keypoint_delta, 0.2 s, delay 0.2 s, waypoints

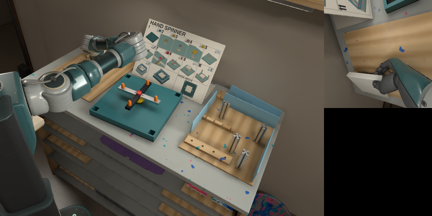R -257 789 1252, -10 24 97, 28 94 -20, 12, tips 15 34 124, 23 61 125, 6 61 125, -10 41 58, -22 41 53. Base. Camera 1708, 6 68 73, 100 -9 0

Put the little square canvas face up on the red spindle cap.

R506498497497469500481449510t504526489i499486495m500487494r500501499l500501499 B500500500
